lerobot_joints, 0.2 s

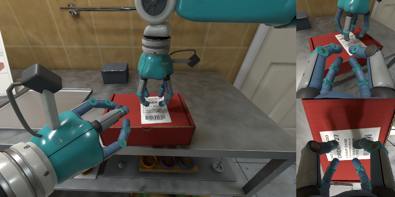R joints 73 18 -69 83 70 -90 -60, 450 -9 862, 4 1 -100, -72 70 -3, 41, tips 0 -27 123, 27 0 123, 0 27 123, -27 0 123. L joints -19 11 -43 135 -23 -38 155, 339 62 895, 87 -42 -24, -13 -68 72, 20, tips 0 17 123, 17 0 124, 0 -17 124, -17 0 124. Torso joints 444. Base. Head 1 34. Camera 165 2 1055, 82 2 -57, 2 -100 0
{"right_j1.pos": 72.5, "right_j2.pos": 18.3, "right_j3.pos": -68.7, "right_j4.pos": 83.1, "right_j5.pos": 69.8, "right_j6.pos": -89.6, "right_j7.pos": -59.9, "right_grip.pos": 32, "right_thumb_x.pos": 0.0, "right_thumb_y.pos": -26.7, "right_thumb_z.pos": 123.1, "right_index_x.pos": 26.6, "right_index_y.pos": 0.0, "right_index_z.pos": 122.9, "right_middle_x.pos": 0.0, "right_middle_y.pos": 27.2, "right_middle_z.pos": 123.2, "right_ring_x.pos": -26.9, "right_ring_y.pos": 0.0, "right_ring_z.pos": 122.9, "left_j1.pos": -18.8, "left_j2.pos": 11.2, "left_j3.pos": -43.4, "left_j4.pos": 134.7, "left_j5.pos": -22.6, "left_j6.pos": -37.9, "left_j7.pos": 155.0, "left_grip.pos": 16, "left_thumb_x.pos": 0.0, "left_thumb_y.pos": 16.8, "left_thumb_z.pos": 122.6, "left_index_x.pos": 16.8, "left_index_y.pos": 0.0, "left_index_z.pos": 123.5, "left_middle_x.pos": 0.0, "left_middle_y.pos": -16.6, "left_middle_z.pos": 123.7, "left_ring_x.pos": -17.3, "left_ring_y.pos": 0.0, "left_ring_z.pos": 123.6, "t1.pos": 444.4, "forward.pos": 0.0, "left.pos": 0.0, "turn_left.pos": 0.0, "pan.pos": 1.1, "tilt.pos": 34.4}

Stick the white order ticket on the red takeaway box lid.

{"right_j1.pos": 71.2, "right_j2.pos": 18.1, "right_j3.pos": -69.6, "right_j4.pos": 83.3, "right_j5.pos": 68.8, "right_j6.pos": -88.7, "right_j7.pos": -59.5, "right_grip.pos": 32, "right_thumb_x.pos": 0.0, "right_thumb_y.pos": -27.1, "right_thumb_z.pos": 123.0, "right_index_x.pos": 26.7, "right_index_y.pos": 0.0, "right_index_z.pos": 122.9, "right_middle_x.pos": 0.0, "right_middle_y.pos": 27.3, "right_middle_z.pos": 123.1, "right_ring_x.pos": -27.1, "right_ring_y.pos": 0.0, "right_ring_z.pos": 122.9, "left_j1.pos": -20.0, "left_j2.pos": 16.1, "left_j3.pos": -43.3, "left_j4.pos": 139.0, "left_j5.pos": -22.8, "left_j6.pos": -38.6, "left_j7.pos": 157.8, "left_grip.pos": 16, "left_thumb_x.pos": 0.0, "left_thumb_y.pos": 16.9, "left_thumb_z.pos": 122.6, "left_index_x.pos": 16.7, "left_index_y.pos": 0.0, "left_index_z.pos": 123.5, "left_middle_x.pos": 0.0, "left_middle_y.pos": -16.5, "left_middle_z.pos": 123.7, "left_ring_x.pos": -17.2, "left_ring_y.pos": 0.0, "left_ring_z.pos": 123.6, "t1.pos": 444.3, "forward.pos": 0.0, "left.pos": 0.0, "turn_left.pos": 0.0, "pan.pos": 1.2, "tilt.pos": 34.4}
